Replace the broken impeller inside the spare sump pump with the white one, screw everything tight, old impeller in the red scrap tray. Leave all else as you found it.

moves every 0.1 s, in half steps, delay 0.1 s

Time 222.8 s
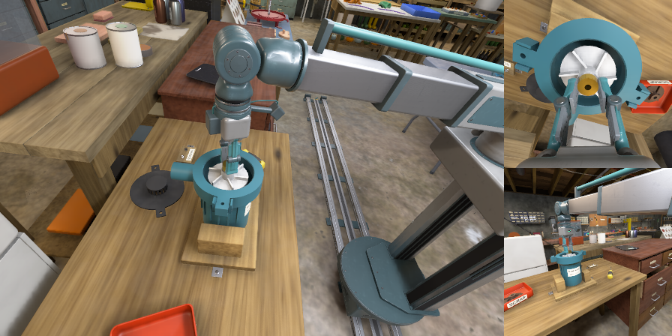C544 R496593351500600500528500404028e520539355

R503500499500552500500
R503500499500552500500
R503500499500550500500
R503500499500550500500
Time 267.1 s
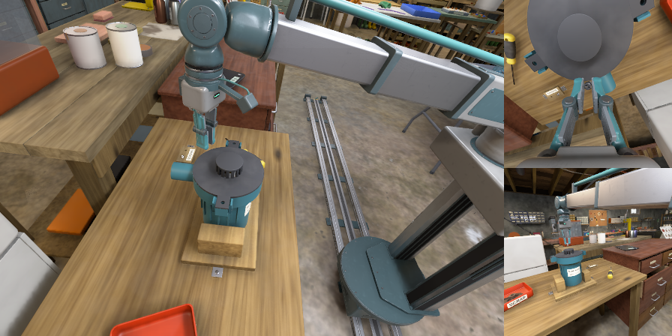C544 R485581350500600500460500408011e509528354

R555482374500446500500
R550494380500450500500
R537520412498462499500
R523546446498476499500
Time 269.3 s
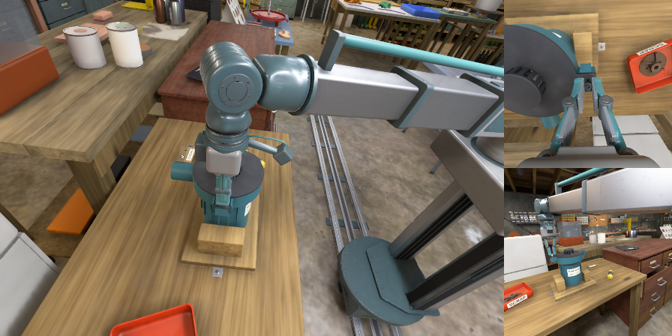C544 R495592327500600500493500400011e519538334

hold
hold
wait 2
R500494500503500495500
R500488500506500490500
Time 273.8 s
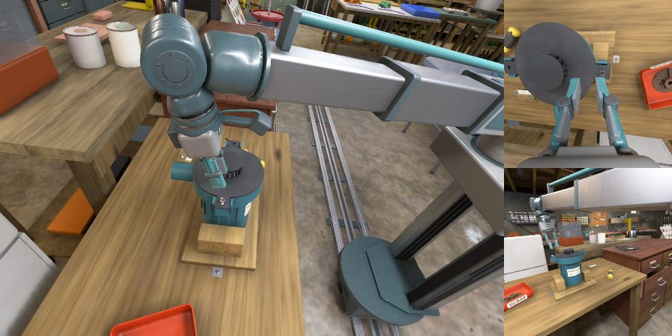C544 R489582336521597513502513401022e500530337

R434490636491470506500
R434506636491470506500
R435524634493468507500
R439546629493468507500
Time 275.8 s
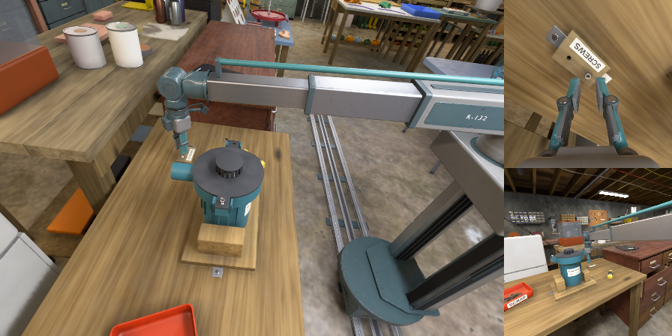C544 R453639414501600500567500426022e477580410

hold
R500514500
R500528500
R500534500
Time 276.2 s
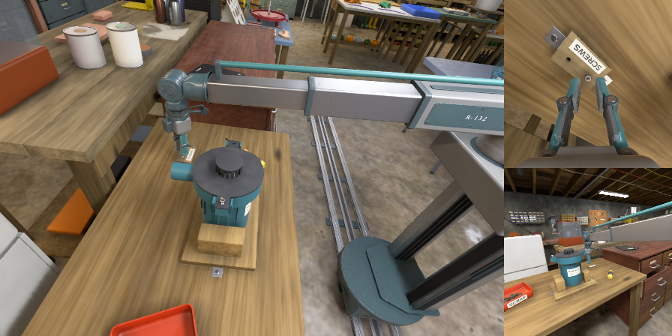C544 R453641414500600500567500426022e477582410

R500532500
hold
R500510500499500502500
hold
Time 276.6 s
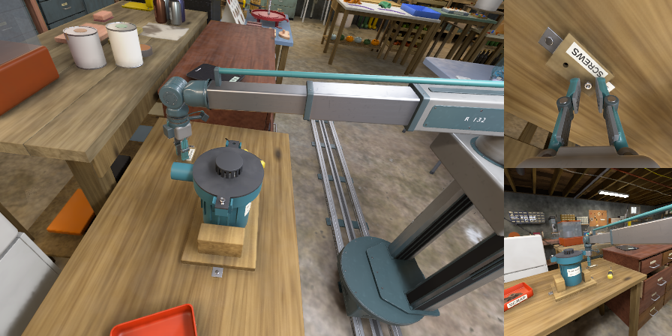C544 R453645414500600500567500426022e477585410

R500500500
hold
hold
R500500500500500500485
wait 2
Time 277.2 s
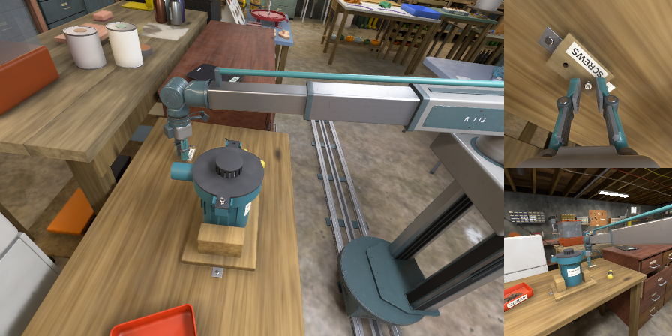C544 R453645414500600500567500426022e478585411

hold
hold
hold
hold
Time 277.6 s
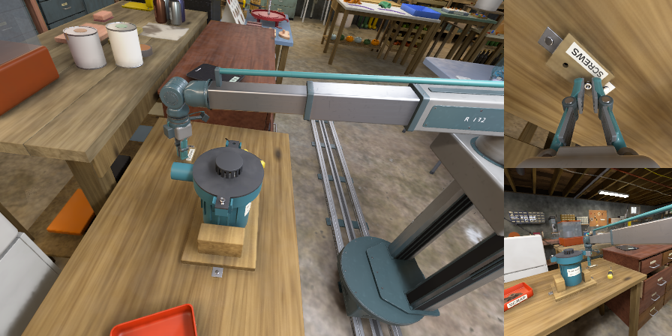C544 R453645414500600500567500426010e478585411

hold
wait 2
R500484500
R501466498
R503438495500496500500
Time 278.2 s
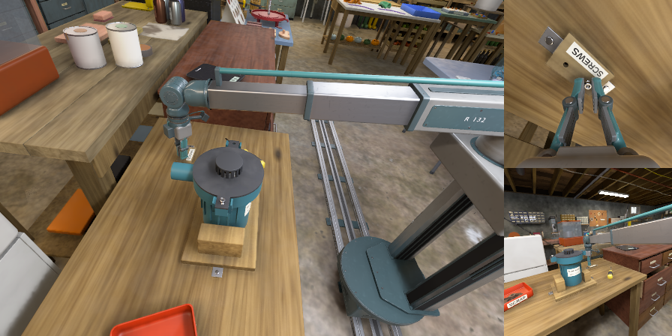C544 R453644414500600500567500426010e478585411

R511416490500490500500
R532402473500474500500
R553396453500456500500
R573396438501440498500
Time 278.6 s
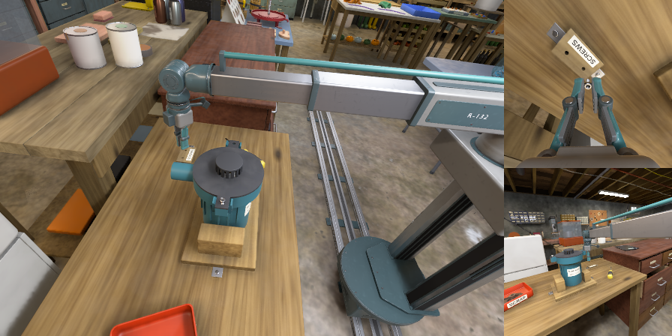C544 R457628410500600500576500435010e482570407

R579396432501434498500
R581398429500430500500
R581398429500430500500
R581398429500430500500
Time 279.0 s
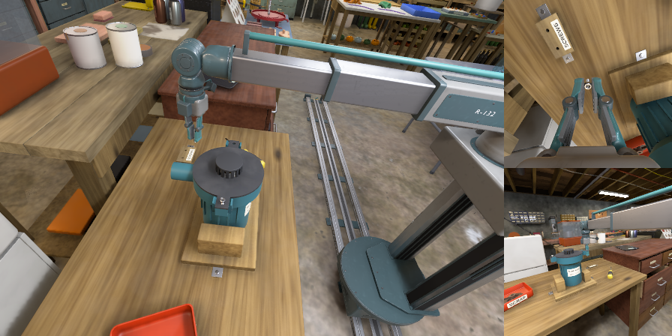C544 R471610398499600500595501470010e496554396

R581398429500430500500
R582398431498430499500
R581398429498430499500
R582400431499432497500
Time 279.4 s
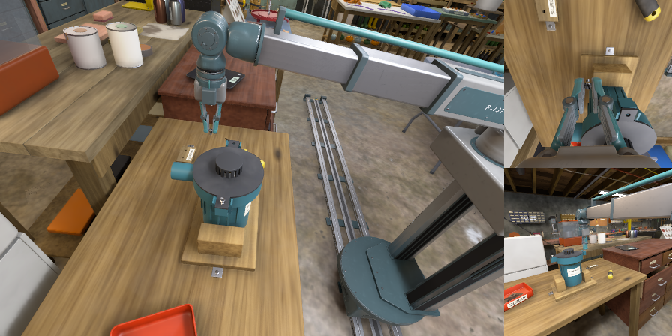C544 R485593386499600500599501511010e510539386

R577410431501434498500
R563452446500446500500
R545500460500460500500
R525536480
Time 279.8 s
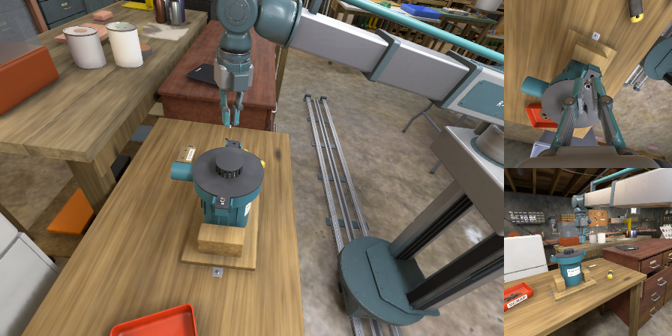C544 R496582376499600500590500543010e521530377

R510548492
R502534497500498500500
R501518498
hold
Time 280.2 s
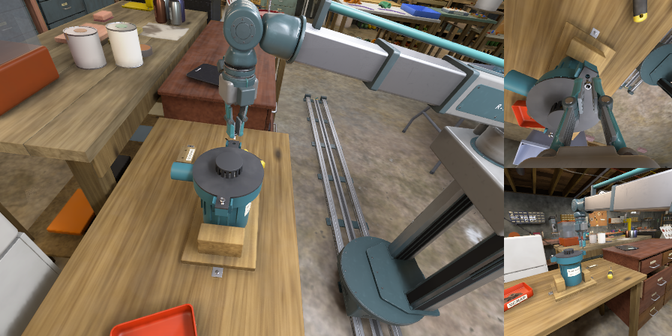C544 R497589375500600500588500547010e522535376

hold
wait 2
R500504500
R500510500
R500514500
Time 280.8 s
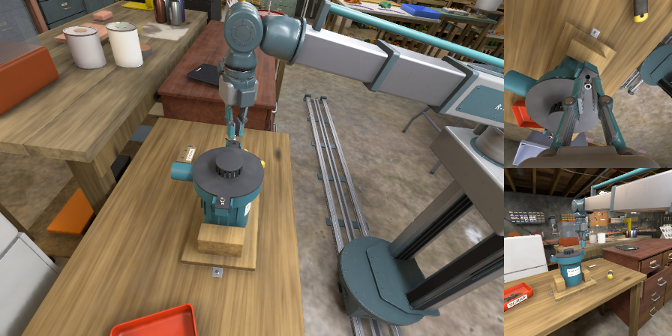C544 R497589375500600500588500547010e522536376

R500514500
R500514500
R500514500
R498514499
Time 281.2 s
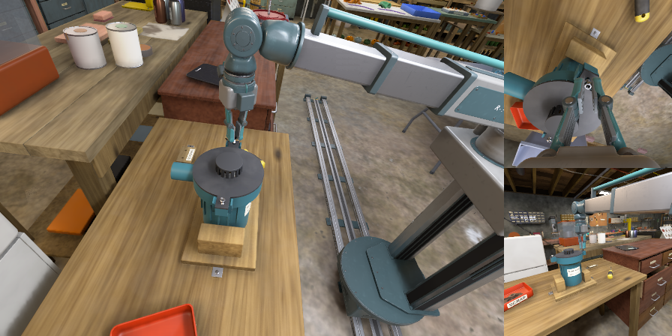C544 R497592375500600500588500547010e522538376

R498514499
R500514500
R500512500
R500510500500500500504
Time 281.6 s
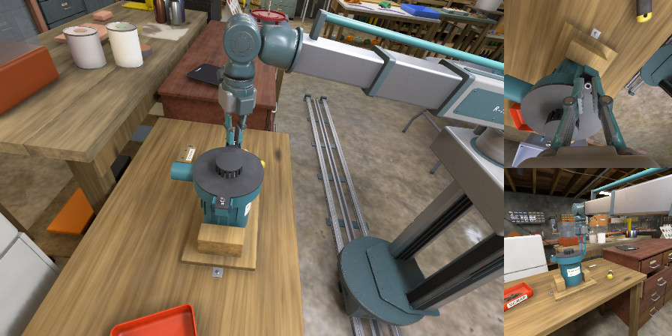C544 R497593375500600500588500547010e522540376

R500500500
hold
hold
hold
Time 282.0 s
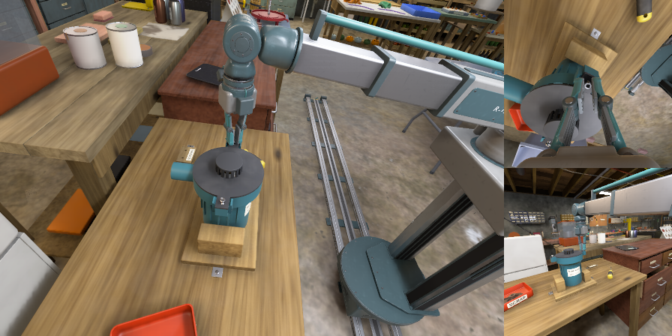C544 R497593375500600500588500547010e522540376

hold
hold
R500500500500500500512
hold
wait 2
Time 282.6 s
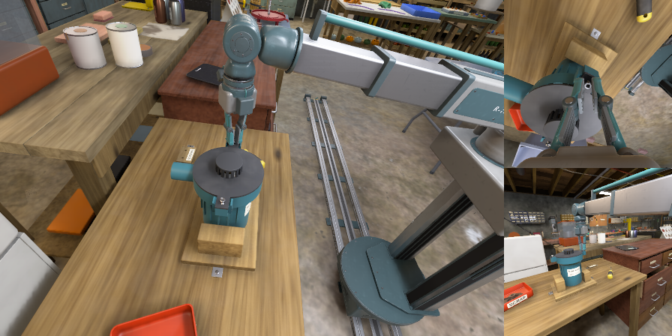C544 R497593375500600500588500547014e522540376

hold
hold
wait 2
R500482500500498500533
R502464504
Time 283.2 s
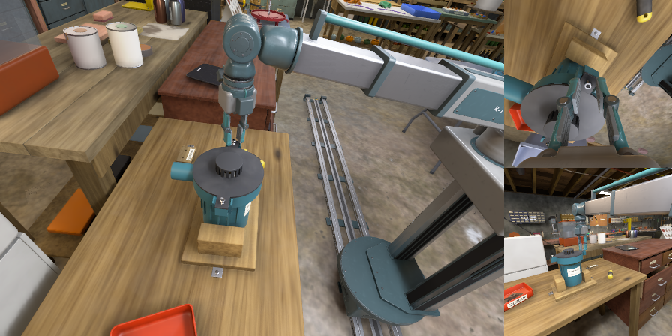C544 R497593375500600500588500547022e522539376

R519452522507496504500
R539456546513496509500
R564484574522492514500
R578518593526490519500
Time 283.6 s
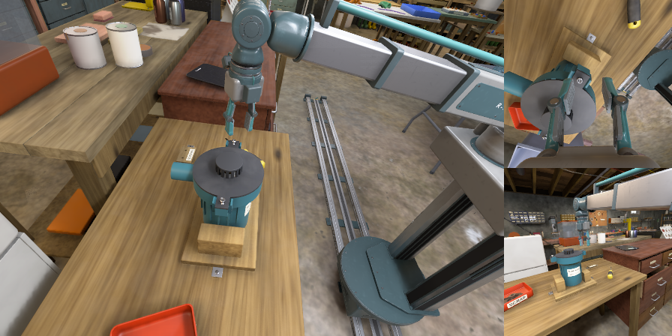C544 R503586381496600506587501549054e530534378

R583552601531488522500
R578574597533488523500
R568594584535488523500
R556612569537488524500
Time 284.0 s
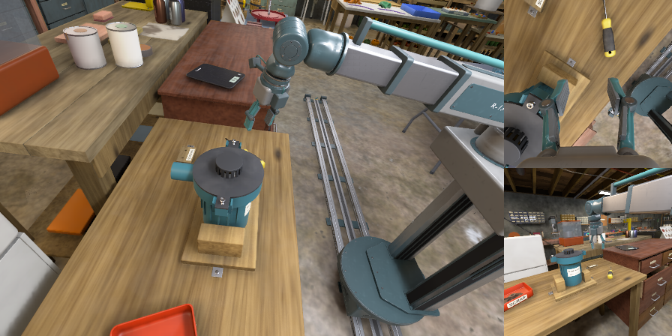C544 R516597397482596523583502555055e551546384

R540626552535486523500
R530634538533488523500
R522632528531488522500
R517624522528490520500
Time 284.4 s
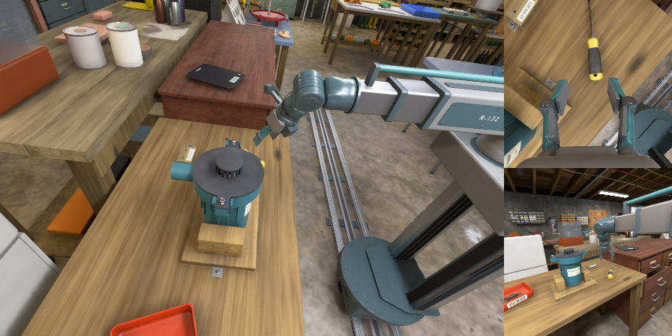C544 R522619405468586540579501562055e566569382

R514600516521490516500
R508572510515494510500
R504540505508496505500
R502518501
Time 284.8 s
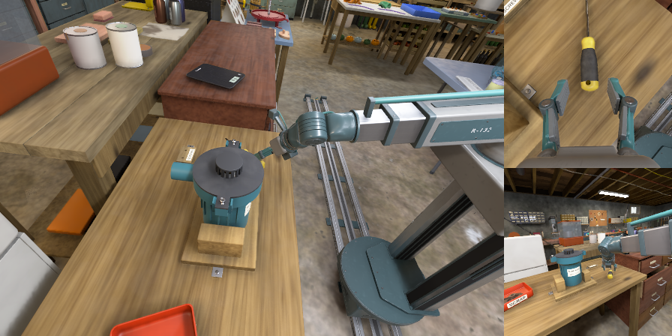C544 R524633408460578547576500565055e571584381

hold
hold
hold
R492514509
R483532523
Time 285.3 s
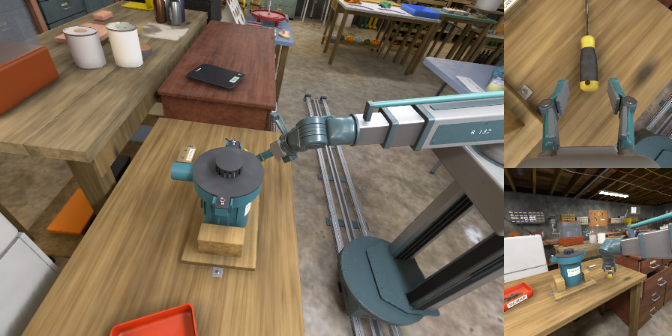C544 R524634408459578547576500565055e572585381

R470554536
R466564542
R468560539
R476546530
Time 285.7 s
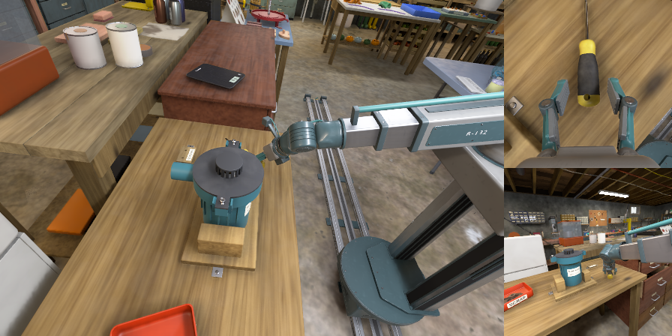C544 R519644414459578547576500565055e566593386

R486528517
hold
hold
hold
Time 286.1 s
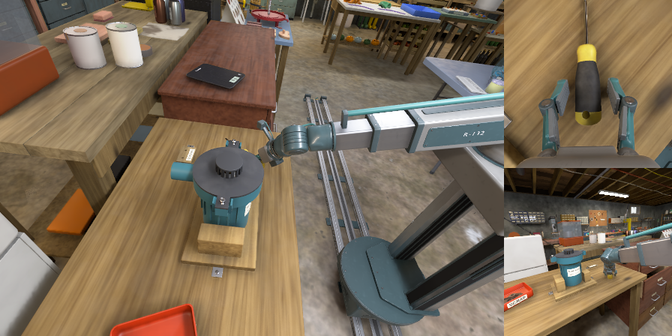C544 R517647416459578547576500565055e564596388

R500500500500500500460
R500500500500500500460
R500500500500500500460
hold
R498500499500500500460
R498500499500500500462
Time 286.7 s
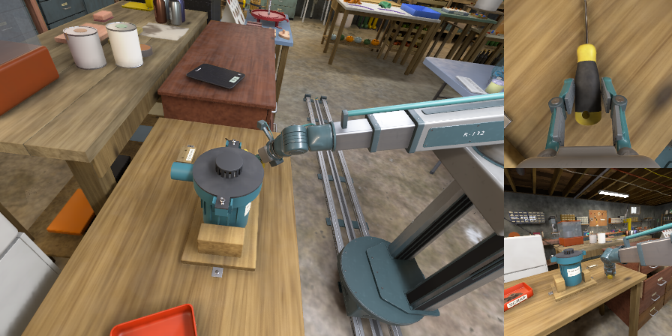C544 R517647416459578547576500565036e564596388

hold
hold
hold
hold
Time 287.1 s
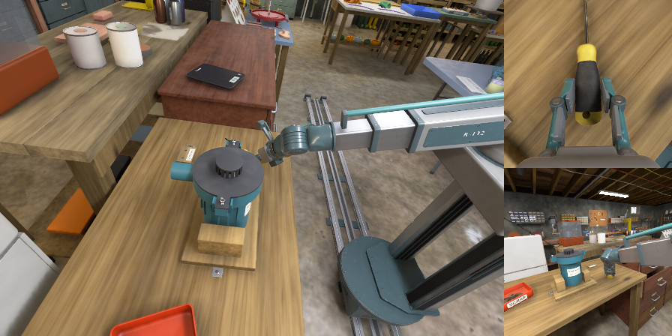C544 R517647416459578547576500565035e564596388

R500480500497502501500
R501458498494506501500
R503422495491510504500
R506398483488514504500
R515398448483518504500
